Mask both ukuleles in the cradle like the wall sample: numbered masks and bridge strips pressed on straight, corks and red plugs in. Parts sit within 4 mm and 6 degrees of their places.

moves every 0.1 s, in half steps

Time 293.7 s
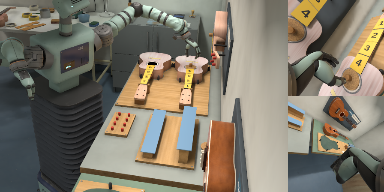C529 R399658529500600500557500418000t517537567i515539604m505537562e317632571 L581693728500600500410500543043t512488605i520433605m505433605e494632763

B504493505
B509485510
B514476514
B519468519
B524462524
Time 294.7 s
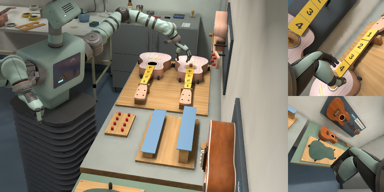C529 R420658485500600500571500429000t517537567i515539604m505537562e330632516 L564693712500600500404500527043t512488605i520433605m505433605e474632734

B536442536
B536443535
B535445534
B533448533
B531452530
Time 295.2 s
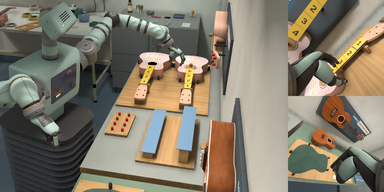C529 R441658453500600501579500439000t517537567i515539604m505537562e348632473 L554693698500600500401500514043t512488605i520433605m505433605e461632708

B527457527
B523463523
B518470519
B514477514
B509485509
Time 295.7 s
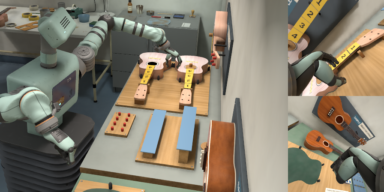C529 R454658437500600501584500445000t517537567i515539604m505537562e361632447 L549692689500600500400500507043t512488605i520433605m505433605e455632691

B504493504
hold
hold
hold
hold
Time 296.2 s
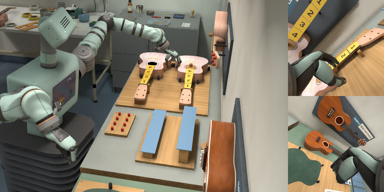C529 R454658438500600500584500445000t517537567i515539604m505537562e362632445 L548693690500600500400500506043t512488605i520433605m505433605e454632689

hold
hold
hold
hold
L501498488500502500500
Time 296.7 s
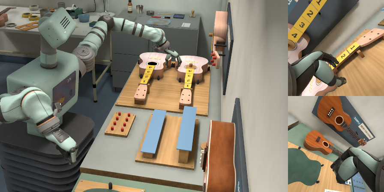C529 R455658437500600500584500445000t517537567i515539604m505537562e363632445 L549693689500600500400500506043t512488605i520433605m505433605e455632689

L506498469500504500500
L511500443500506500500
L517500418500508500500
L522500402500512500500
L524502396500514498500
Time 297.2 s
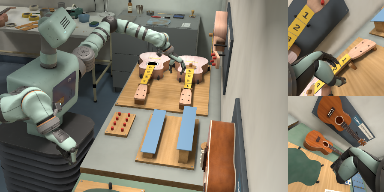C529 R455658437500600500584500445000t517537567i515539604m505537562e363632445 L554694669499600500401499515043t512488605i520433605m505433605e460632688

L523502394500512498500
L523502392500512500500
L523502392498512500500
L523502392498512500500
L523502392500514500500
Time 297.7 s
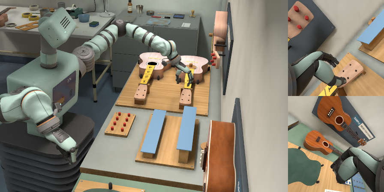C529 R455658437500600500584500445000t517537567i515539604m505537562e363632445 L560695642499600500403499525043t512488605i520433605m505433605e474635682

L523502394500514498500e561506459
L523502394500512498500
L523502394500512500500
L523502394498514500500
L523502394498514498500
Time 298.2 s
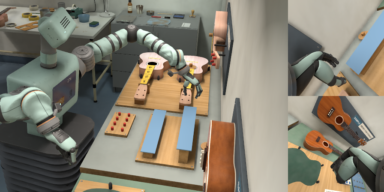C529 R455658437500600500584500445000t517537567i515539604m505537562e362632445 L567697613499600500407499537043t512488605i520433605m505433605e490638669

L523502394500512498500
L523502394500512498500
L523502394500512498500e548508420
L523502394500512498500
L523502394500514498500
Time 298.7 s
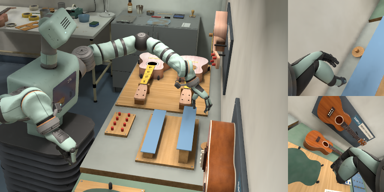C529 R455658437500600500584500445000t517537567i515539604m505537562e362632445 L574698580500600501413499549043t512488605i520433605m505433605e504641648

L523500394498514500500
L523502394498512500500
L522506398500512498500
L519526416500510496500
L513550441498506498500
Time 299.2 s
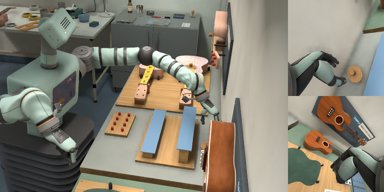C529 R455658436500600500584500445000t517537567i515539604m505537562e362632445 L580703553499600500418499558043t512488605i520433605m505433605e510649621

L508568471498504498500
L502576496
L500560504500500498500
L498536504
L496516504
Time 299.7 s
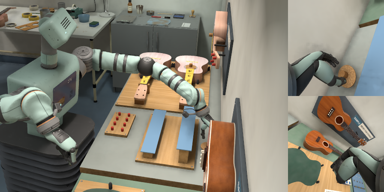C529 R455658437500600500584500445000t517537567i515539604m505537562e362632445 L581719551500600500419500559043t512488605i520433605m505433605e510660614

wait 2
L498496502
hold
L498498502t500497500i500503500m500503500
L500510506t500495500i500505500m500505500
L501522508i500505500m500505500
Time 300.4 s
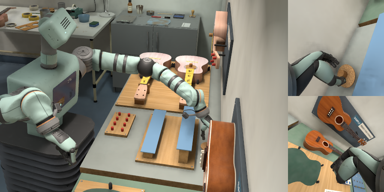C529 R455658437500600500584500445000t517537567i515539604m505537562e362632445 L581720551500600500419500559038t512486605i520435606m505435605e510661614

L501526508t500495500i500505500m500505500e497514486
L498526504t500495500i500506500m500505500
L496514502t500495500i500506500m500505500
L496504502t500495500i500506500m500505500
Lt500495500i500506500m500505500
